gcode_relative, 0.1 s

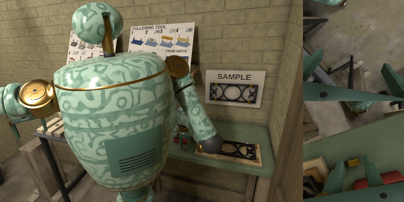R 141 -355 26, -1 -1 -100, 76 65 -2, 34. L 335 387 260, 0 0 -100, 0 100 0, 110. Base. Camera -638 107 741, 85 -31 -42, -38 -92 -9

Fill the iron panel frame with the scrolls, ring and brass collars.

T1 G91 G1 X0.1 Y0.0 Z-3.2
